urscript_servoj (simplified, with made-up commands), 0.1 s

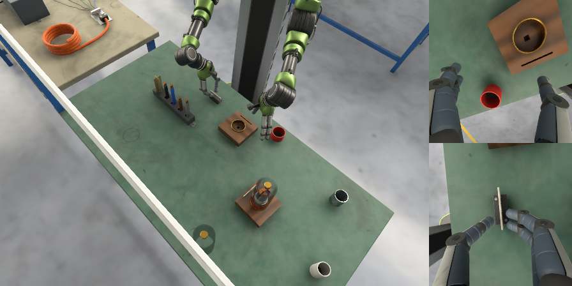R joints -8 6 74 39 -106 23, 457 -50 41, 16 39 -91, 93 -38 0, 21, tips 0 -20 146, 12 18 146, -12 18 146. L joints 6 23 65 23 -113 32, 580 224 94, 16 -3 -99, -80 -58 -12, 126, tips 0 75 145, 12 -74 147, -12 -74 147. Torso joints 814. Base. Camera 1268 291 1039, -47 -19 -86, -40 91 3
right: servoj([-0.1357, 0.1068, 1.2975, 0.6795, -1.8491, 0.4024])
right: rq_move(213)
right: set_thumb([0.000, -0.020, 0.146])
right: set_index([0.012, 0.018, 0.146])
right: set_middle([-0.012, 0.018, 0.146])
left: servoj([0.0973, 0.3962, 1.1348, 0.3983, -1.9738, 0.5545])
left: rq_move(0)
left: set_thumb([0.000, 0.075, 0.145])
left: set_index([0.012, -0.074, 0.147])
left: set_middle([-0.012, -0.074, 0.147])
set_torso([0.814])
set_base([0.000, 0.000, 0.0000])

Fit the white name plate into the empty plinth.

right: servoj([-0.1360, 0.1091, 1.2886, 0.6778, -1.8425, 0.3988])
right: rq_move(212)
right: set_thumb([0.000, -0.020, 0.145])
set_base([0.000, 0.000, 0.0002])
